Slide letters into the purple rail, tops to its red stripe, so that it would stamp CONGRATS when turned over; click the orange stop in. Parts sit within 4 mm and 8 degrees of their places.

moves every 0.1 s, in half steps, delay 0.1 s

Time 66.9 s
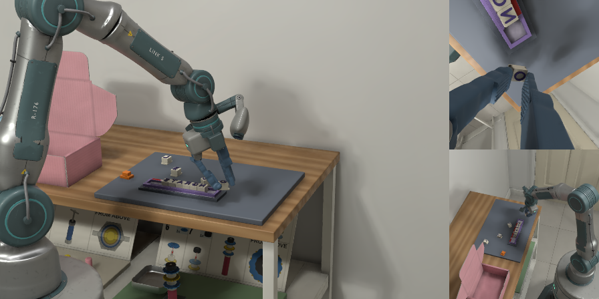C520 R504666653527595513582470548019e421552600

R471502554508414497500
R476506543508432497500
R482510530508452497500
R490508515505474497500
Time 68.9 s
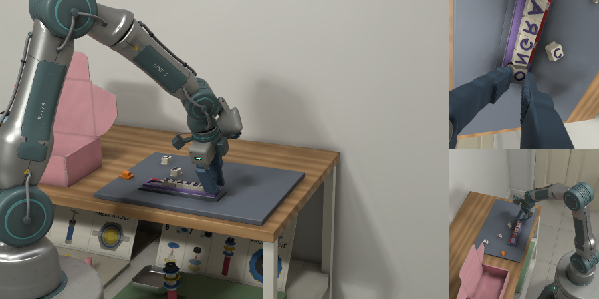C520 R498673665515593533537463585019e426554602

R498500496510500495500
R498502496508500497500
R498502496
hold
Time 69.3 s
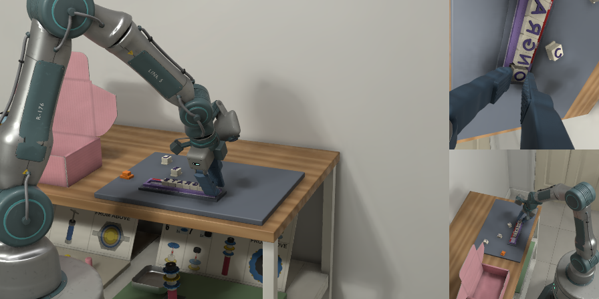C520 R498673664517591538536458583019e425553601

hold
R494498500
R490498502
R483498504
R478498507
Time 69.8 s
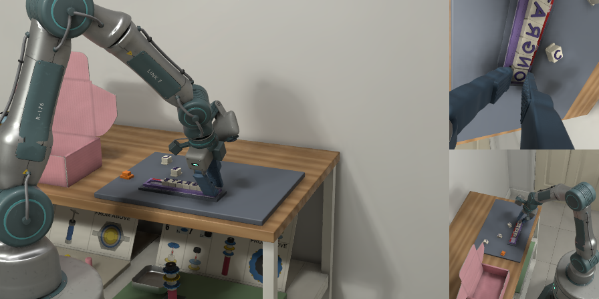C520 R497673665517591538536458583019e425553601

R475498507
R476498509
R483498504
R492498501500500500505
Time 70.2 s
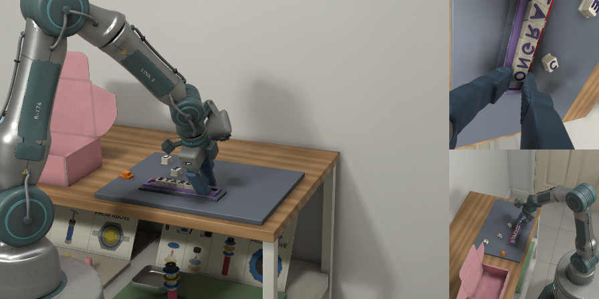C520 R492673667517591538536458583019e423553601

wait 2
R497502497
hold
R497498497
R497496497
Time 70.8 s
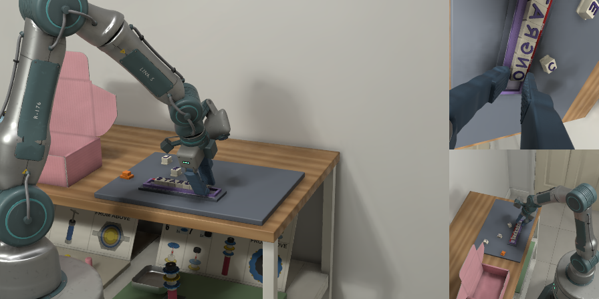C520 R492673667517591538536458583023e422553601

hold
hold
hold
R498490499
R498482499
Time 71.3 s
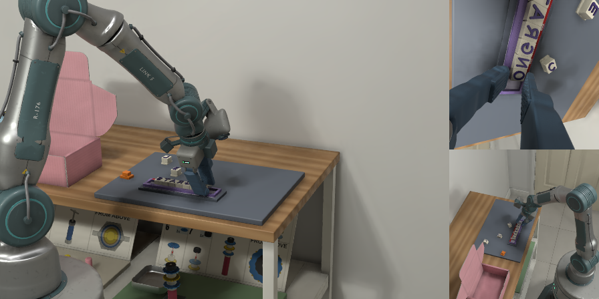C520 R492673667517591538536458583024e422552601

R498468499
R497460500498496499503
R497468503494484498500
R498484506488470495500
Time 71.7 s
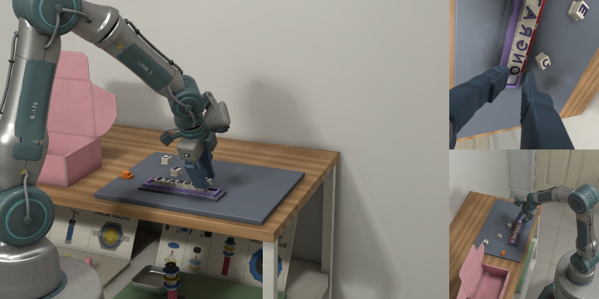C520 R492666667517591538534459585026e419551599

R498494509481448494500
R495498512476428495500
R492500515474410496500
R491500516474400499500
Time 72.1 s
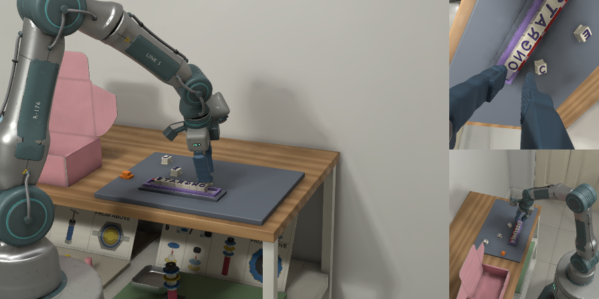C520 R492666669508595530501470595027e422553602

R494498516479396503500
R494498516483394507500
R494498516488392511500
R491498516493392517500
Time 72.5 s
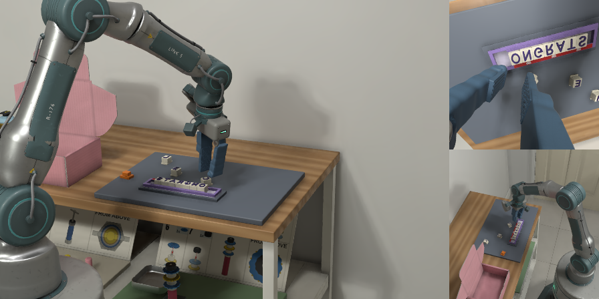C520 R491666672490599513433484573027e432558611

R491498516497396521500
R495498514502400525500
R494498513506412527500
R494504510507426525500
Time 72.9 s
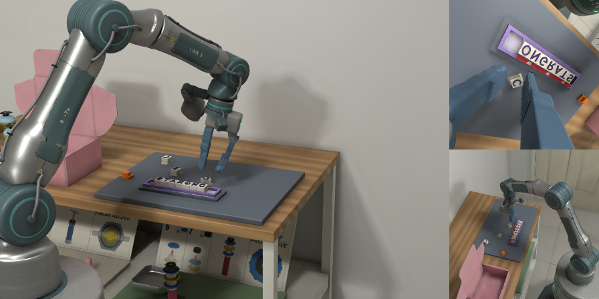C520 R490666676473596495404473507027e441566622

R495510506505448518500
R496514505504470511500
R497510500503486505500
R498506499
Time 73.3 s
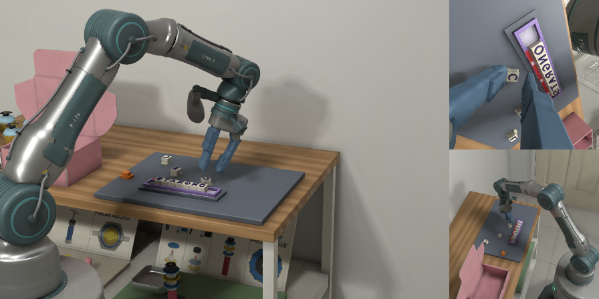C520 R489668678463592485414461467027e447573629

R498500499500500500500
hold
hold
R497498497
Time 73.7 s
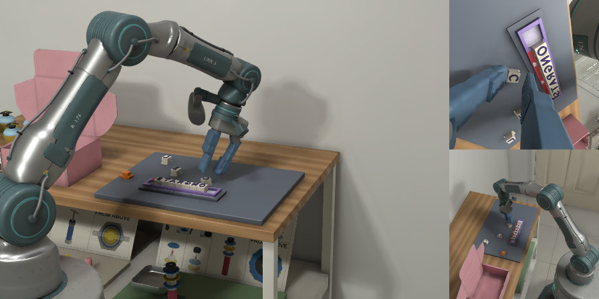C520 R489669678463592485415460465027e448574629

hold
R497502497
R494506498
R490514496500502500500
R490518496
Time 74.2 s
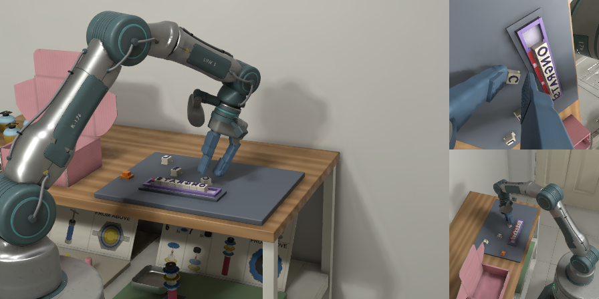C520 R488671678463592485415460466027e448574629

R493518496500502500500
R498514499
R500510500
R501504498
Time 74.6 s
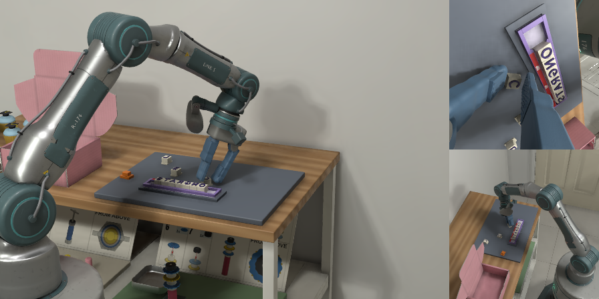C520 R488675678462592485415460467027e449575630

R500500500
R498498499
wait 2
R498496499
R498496499500500500489
R498496499
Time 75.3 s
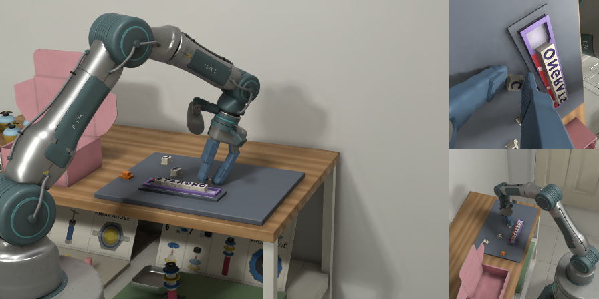C520 R488675678462592485415460467027e449575630

hold
hold
R498496499
R498488499
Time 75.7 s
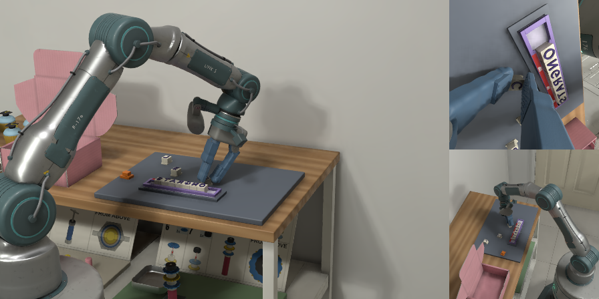C520 R488675678462591485415460467019e449575630

R497478497
R498460496501498498500
R501450490501490498500
R507460474503470497500
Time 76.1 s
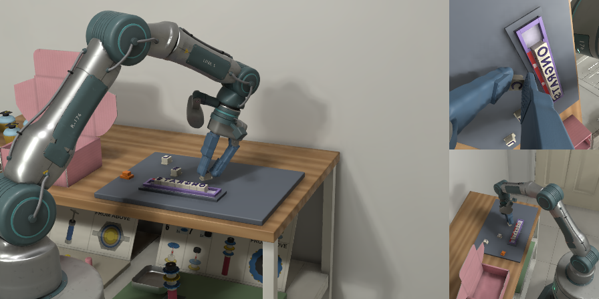C520 R489669678463592485415460465019e448574629

R513480455505448494500
R516494439505432494500
R520498432502426494500
R520506438500430497500
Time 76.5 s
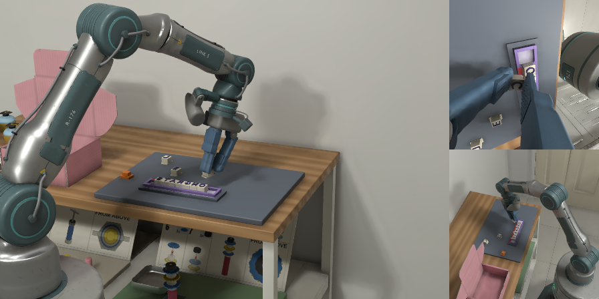C520 R492666668474594476434465433019e444569625

R515510449497440497500
R509508468497462497500
R502504486498484499500
hold
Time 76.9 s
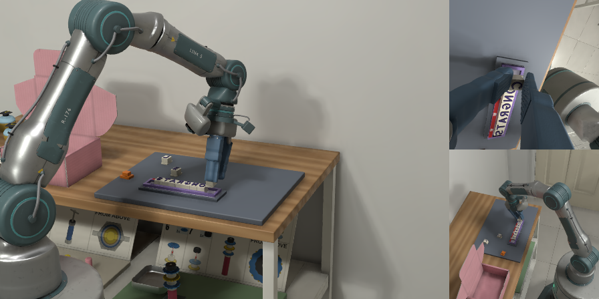C520 R495668659486594468462465415019e441566623

hold
R498496499498500499500
hold
hold
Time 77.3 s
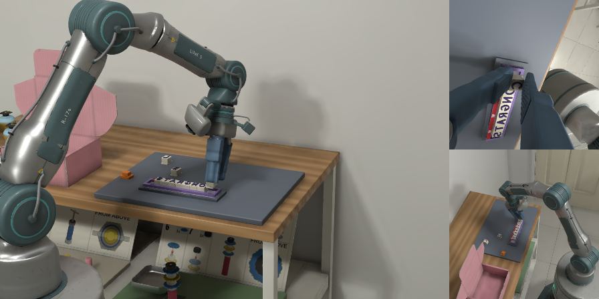C520 R495668659486593467462464415019e441566623

R496504499503500500500
R494510500
R496512499
R497512500501500498500
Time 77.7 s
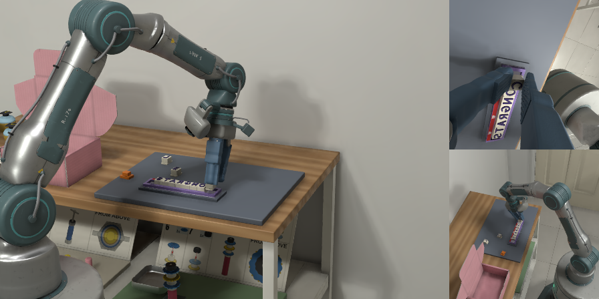C520 R495670659486594468462465414019e441566623

R497508497
R497504497
R497502497
R497500497
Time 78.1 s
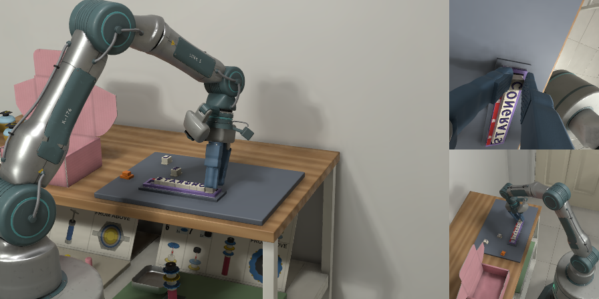C520 R495672659487594468462466414019e441567623

R497500497496500502500
R497500497492500503500
R498502499490500505500
R498502499490500505500
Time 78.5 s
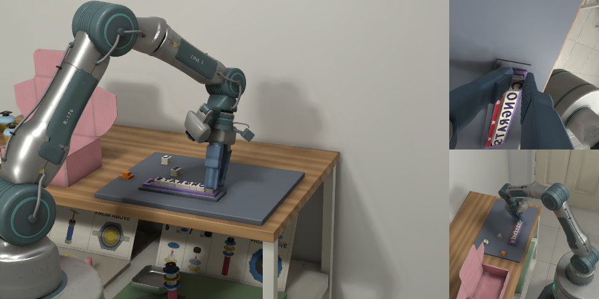C520 R495672659485592464463461416019e443569625

R498504499
R497502500497500500500
hold
hold
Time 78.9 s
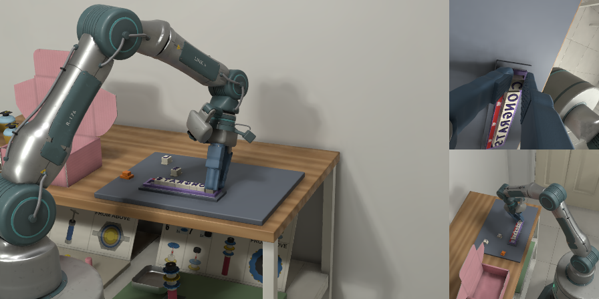C520 R495673659483591461463458417019e444570627

R496502499
R492502501
R482502505
R475502507
R474502509
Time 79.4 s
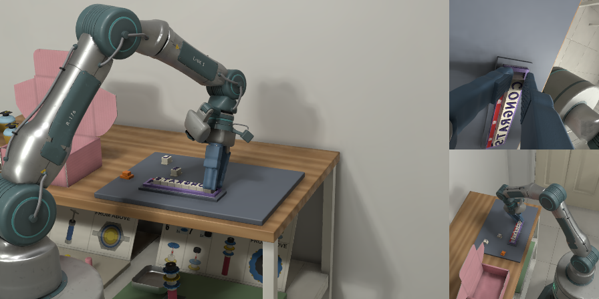C520 R493673660483591461463458417019e443570627

R475502507
R482502505
R487502502500500500506
hold
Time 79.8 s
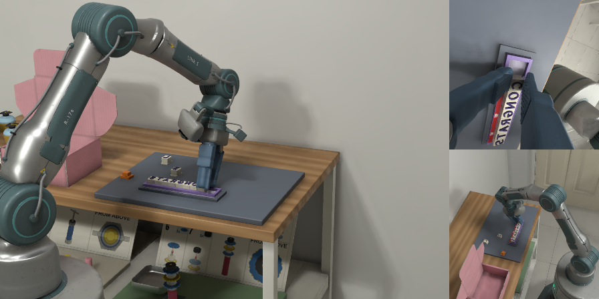C520 R489673661484591461463458417019e441569628

R496502499
hold
hold
R497498500
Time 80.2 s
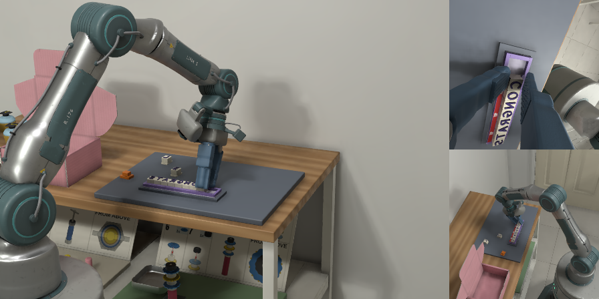C520 R489673661484591461463458417023e441569628

R497496500
hold
hold
R498490499
R498482499
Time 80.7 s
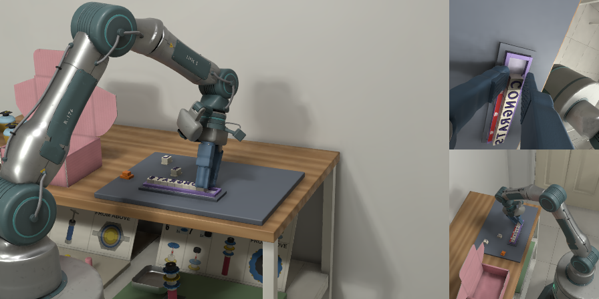C520 R489673661483591461463458417024e441569628

R496468499500502500500
R490460502501506498500
R474468514505522494500
R455482530508540491500
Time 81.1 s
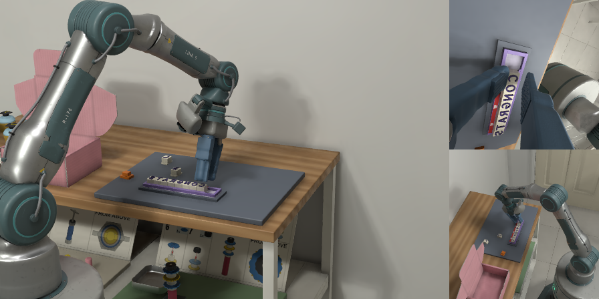C520 R488666662483591462460459418025e438566625

R429494547511564488500
R411496563513582488500
R398498568512592492500
R396498571511596496500
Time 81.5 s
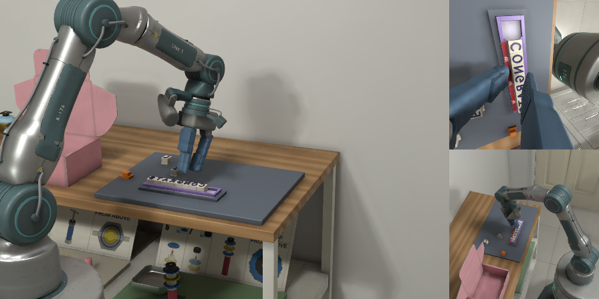C520 R472665673477595480422469446025e430561622

R397498572510600504500
R396496571508598509500
R401498567507594514500
R409504561505584518500
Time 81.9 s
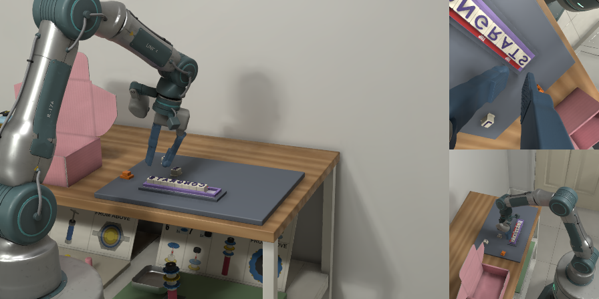C520 R453666687470595502405470501025e424558619

R431512546504564517500
R455518530504542514500
R477514514503522508500
R490508505
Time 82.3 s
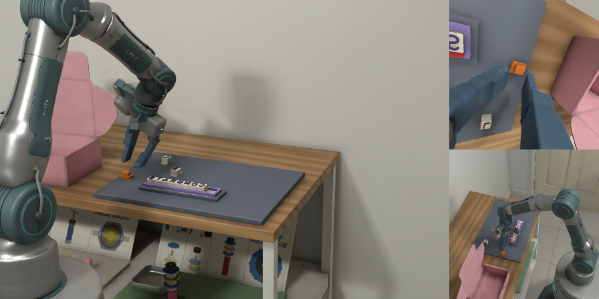C520 R438668697465592520419460543025e419557618

R497502500
hold
R500498497500502500500
R498498499
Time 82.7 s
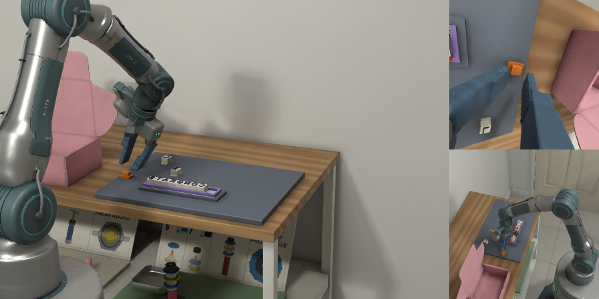C520 R437670698464591522422458546025e419557618

hold
hold
R497502500
R497508500500502500500
